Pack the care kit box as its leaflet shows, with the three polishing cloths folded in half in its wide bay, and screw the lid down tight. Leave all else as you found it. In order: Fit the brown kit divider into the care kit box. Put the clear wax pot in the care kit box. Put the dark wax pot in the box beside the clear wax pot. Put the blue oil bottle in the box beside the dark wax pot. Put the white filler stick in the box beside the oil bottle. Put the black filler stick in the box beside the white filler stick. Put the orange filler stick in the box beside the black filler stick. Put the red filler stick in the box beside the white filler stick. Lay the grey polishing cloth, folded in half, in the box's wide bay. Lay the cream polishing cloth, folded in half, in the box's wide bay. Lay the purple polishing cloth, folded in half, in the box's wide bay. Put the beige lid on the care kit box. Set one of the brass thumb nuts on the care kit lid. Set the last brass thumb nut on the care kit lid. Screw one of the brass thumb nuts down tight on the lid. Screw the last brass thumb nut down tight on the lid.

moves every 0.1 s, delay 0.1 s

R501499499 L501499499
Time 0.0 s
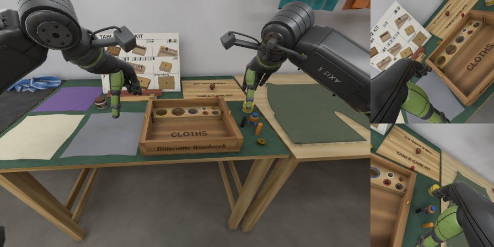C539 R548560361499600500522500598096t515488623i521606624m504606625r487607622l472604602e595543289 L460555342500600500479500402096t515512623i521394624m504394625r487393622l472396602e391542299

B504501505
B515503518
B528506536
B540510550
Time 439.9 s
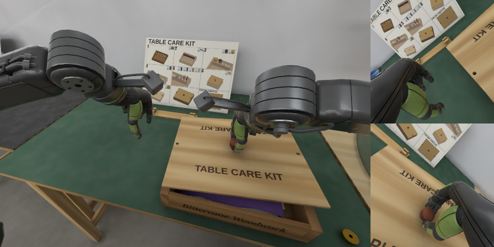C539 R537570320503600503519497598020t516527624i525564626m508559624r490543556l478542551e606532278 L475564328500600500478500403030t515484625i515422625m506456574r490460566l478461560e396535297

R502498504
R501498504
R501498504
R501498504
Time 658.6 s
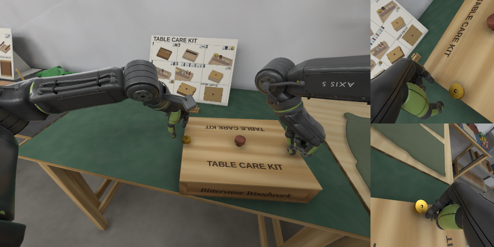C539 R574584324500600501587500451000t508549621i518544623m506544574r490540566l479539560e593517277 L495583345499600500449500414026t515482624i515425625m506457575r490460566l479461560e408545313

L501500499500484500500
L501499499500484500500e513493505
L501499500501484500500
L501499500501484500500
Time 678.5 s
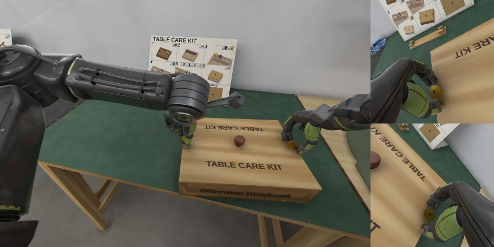C539 R578583330500600500488500599038t515520624i524573625m506574625r490540566l479539559e626533243 L500583335500600500520500402039t515480624i524426625m506426625r490460566l479461559e429530318

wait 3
R499499500
hold
R499499500
hold
hold
Rt500505500i500495500m500495500 Lt500495500i500505500m500505500
hold
Ri500495500m500495500 Li500505500m500505500
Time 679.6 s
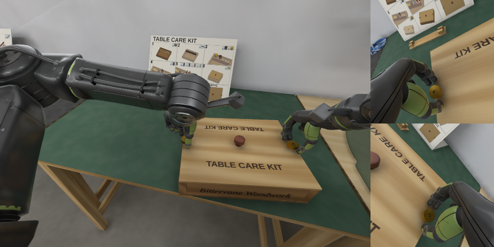C539 R578583330500600500488500599037t515521624i524573625m506573625r490540566l479539559e626533244 L500583335500600500520500402037t515479624i524427625m506427625r490460566l479461559e429530318

Rt500504500i500495500m500495500 Lt500496500i500505500m500505500
Rt500499500i500495500m500495500 Lt500496500i500505500m500505500
Ri500495500m500495500 Lt500501500i500505500m500505500
Rt500498500i500495500m500495500 Li500505500m500505500
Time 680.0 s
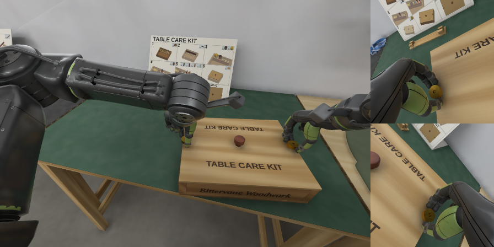C539 R578583330500600500488500599026t515525624i524566625m506566625r490540566l479539559e626533244 L500583335500600500520500402026t515475624i524434625m506434625r490460566l479461559e429530318

Ri500495500m500495500 Li500505500m500505500
Ri500495500m500495500 Li500505500m500505500
Ri500500499m500494500 Lt500496499i500502499m500502499
Rt500506499i499497499m500498499 Lt501486497i499505498m500505497r500500498l500500499
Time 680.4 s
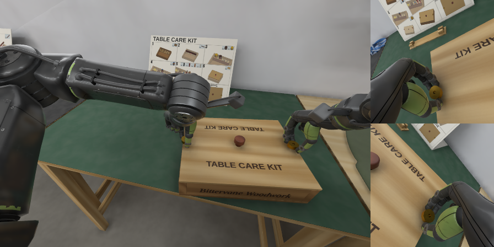C539 R578583330500600500488500599023t515523624i524561626m506560626r490540566l479539559e626533244 L500583336500600500520500402023t515477624i524439626m506439626r490460566l479461559e429530318

Rt501515497i499493498m500494497r500500498l500500498 Lt502478494i498509496m500508495r500500497l500500497
Rt502522494i498489496m499491494r500500497 Lt502477493i498511496m499510495
Rt502515496i499491497m499492496l501500497 Lm499511495r500500497
Rr500500497 L499499499t501482495i498510497m499510496r500500497l501499498
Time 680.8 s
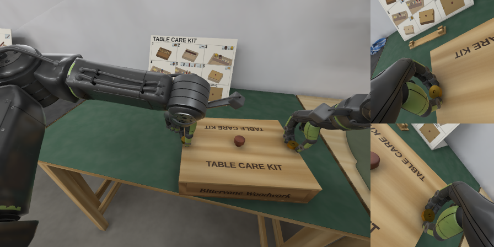C539 R578583330500600500488500599019t514526624i524561625m506559625r490540564l478539558e626533244 L500583335500600500520500402019t516473624i524439625m506439625r490460563l479461557e429530318

Rt503516496i498490497m500491496r500500497l501501498 Lt500486496i499508497m500508497l501499498
R499498499t503519495i498489496l500500498 Lr500500497l501499498
Rt503516496i498490497r500500497l500500498 Ll500500498
Rt503519495i498489496l500500498 Li498508498r500499497l500500498
Rt502514497i498491497m499493497r500501497l500501498
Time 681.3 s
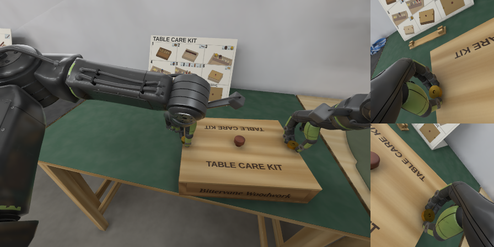C539 R578583330500600500488500599019t514526624i524561625m506559625r490540561l479540555e626533243 L500583335500600500520500402020t516473624i524439625m506439625r490460560l479460554e429530318

Rl500501498 Ll500499498
Rr500501498l500501498
Lr499499499
Rt503514496r499501499l500501499
hold
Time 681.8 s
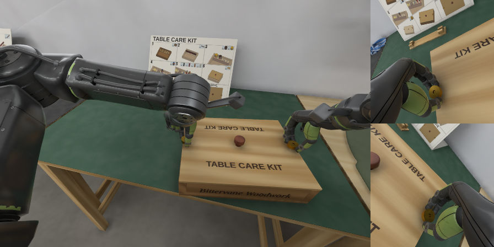C539 R578583330500600500488500599019t514526624i524561625m506559625r490541557l478541552e626533243 L500583335500600500520500402020t515473624i523439625m506439625r490458557l479459551e429530318

R498498498500501500500 L499499500r500499499l500499499
Rt503515496i498490497r500501499 L498499501500501500500
R498498497500502500500t503517495i498489496m500491496 L498499501500502500500
R497498497500503500500t504520494i498487495m500490495r500501499e498495500 L497499502500502500500t500483496r500499499
R496499496500503500500m500488494 L497499504500502500500t500480495i499508497
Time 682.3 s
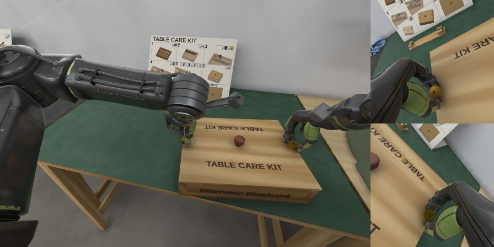C539 R578583330500600500490500600019t514526624i524561626m506560626r490542556l478542551e626533243 L499583336500600500518500402020t515475624i523440625m506440625r490458556l478458551e428530318

R496498495500503499500 L497499505501503500500t500477494i499509497m500508497
R495498495500503499500 L496499505501503500500t500475493
R495498496500503500500 L496499506500503500500i499507497
R495498496500504500500 L496499507500504500500
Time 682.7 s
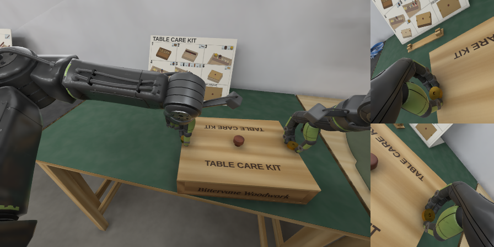C539 R577583329500600500495500600019t513527624i524561625m506560625r490543556l478542551e625531244 L499583337500600500514500401019t516476624i523441625m506441625r490457556l478458550e426530317

R495498496500504500500 L496499507501504500500
R495498496500504500500 L496499507501504500500
R495498496500504500500 L496499508501504500500
R495498496500504500500t506520494m499489495 L497499508501503499500
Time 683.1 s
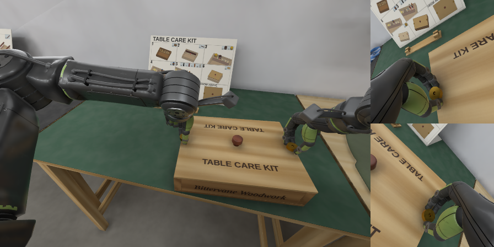C539 R576583328500600500500500600019t513527624i524561625m507560625r490543556l478542551e625530244 L498583339499600500508500400019t516476625i523442624m506441625r490457556l478458550e424531317

R495498496500504500500 L497499508501503499500
R495498496500504500500 L497499507501503500500e495498498
R495498497500503500500 L497499507501503500500
R496498497500503500500 L497499507500503500500
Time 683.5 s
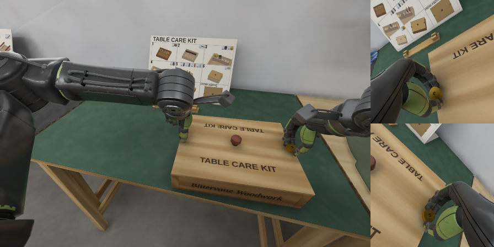C539 R575583326500600500506500600019t513527624i524561625m506560625r490543556l478542551e624530244 L498583341500600500502500400019t515476625i523442624m506442625r490457556l478458550e422532317

R496498498 L497499506
R496498498499502500500 L497499505501501500500
L498499504501501500500
R497498499500501500500t507520494i497486495 L498499503501501499500
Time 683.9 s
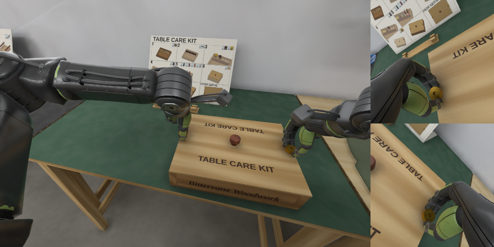C539 R574583326500600500509500600019t513527624i524561625m506560625r490543556l478542551e624529245 L498583343499600500499500400019t516476625i523442624m506441625r490457556l478458550e421532316

R498498499 Lt499475492i499506498
hold
hold
hold
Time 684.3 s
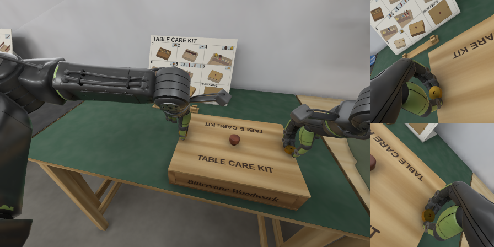C539 R574583325500600500510500600019t514526624i524560625m506559625r490543556l478542551e624529245 L498583343500600500498500400019t515474624i524441625m506440625r490457556l478458550e421532316

L499499501
hold
R499498499500502500500
R499498499500504500500
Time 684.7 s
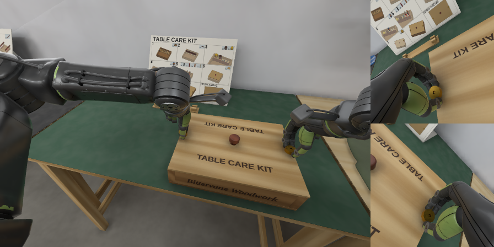C539 R574583325500600500510500600019t514526624i524560625m506559625r490543556l478542551e624529245 L498583343500600500499500400019t515474624i524440625m506440625r490457556l478458550e421532316

R499498500500505500500
R499498500500505500500t507522494m500491496
R500498499501505500500
R500498499501505499500
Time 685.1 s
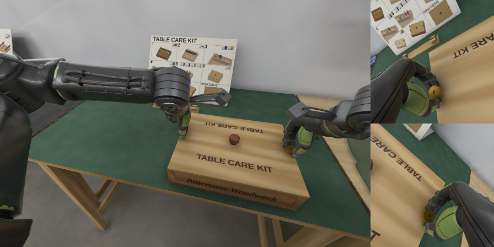C539 R574583325499600499516501599019t513525624i524560625m506559625r490543556l478542551e624528246 L498583344500600500499500400019t515473624i524440625m506439625r490457556l478458550e421532316

R499498499500505499500
R499498499500505500500 Li498509497m499510495
R500498500500505500500t509522493
R500498500500505500500
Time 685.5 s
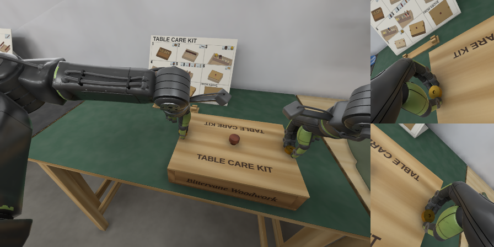C539 R574583325500600500522500597019t513525624i524560625m507559625r490543556l478542551e623527246 L498583343500600501499501400019t515473624i524440625m506439625r490457556l478458550e421532316

R500498499500505500500
R499498499500505500500 Lt499481495i499508498m500509497
R499498499500504500500 Lt499485496i499506498m500507497
hold
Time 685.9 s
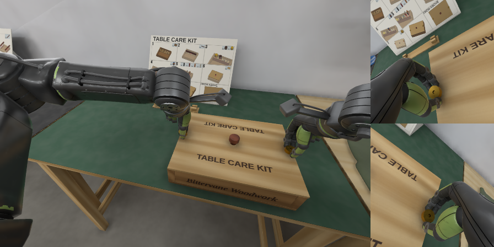C539 R574583325499600500529500596019t514525624i524560625m507560625r490543556l478542551e622527248 L498583343500600500498500400019t515473624i523439625m505439625r490457556l478458550e421532316

Lt499482495i499508498m500509497
R500498500500501499500 Lt499485496i499507498m500508497
hold
Lt499482495m500509496
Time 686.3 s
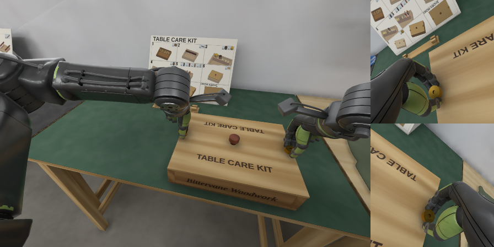C539 R574583325500600500530500595020t514525624i524559625m507560625r490543556l478542551e622526248 L498583343500600501499501400020t515473624i524439625m506438626r490457556l478458550e421532316

R499498499500502500500 L499499499t500479493i499509497m500511495
R499498499500504500500 Lt500478493i498510497
R499498499500506500500
R500498499500507500500e495493503
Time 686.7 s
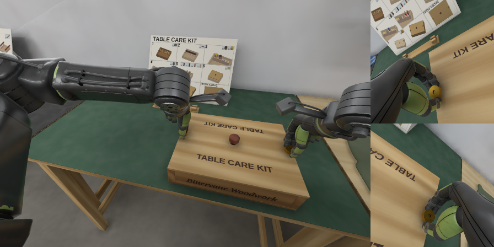C539 R574583325500600500534500594020t514525624i524559625m507560626r490543556l478542551e621526249 L498583343500600500499500400019t515473624i524439625m506439625r490457556l478458550e421532316

R500498499500506500500
R500498499500506500500
R500498499500507500500
R500498498500506499500
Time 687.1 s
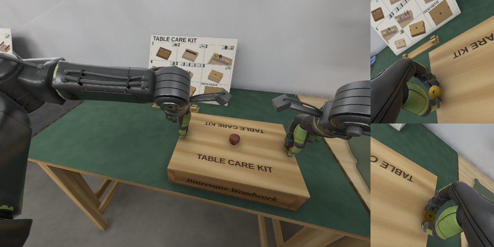C539 R574583325499600500542501591019t517525624i524558625m507560626r490543556l478542551e620524250 L498583343500600501498501400019t515473624i523439625m506439625r490457556l478458550e421532316

R500498498500506499500
R500498499500507500500
R500498499500507500500
R500498499501506500500t504522494i498490496
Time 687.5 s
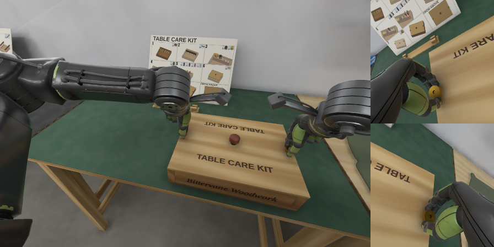C539 R574583325500600500550501587019t517526624i524558625m507560626r490543556l478542551e618522252 L498583343500600501498501400019t515473624i523439625m506439625r490457556l478458550e421532316

R500498499500506500500
R500498499500506499500
R500498499500507499500
R500498498500507500500
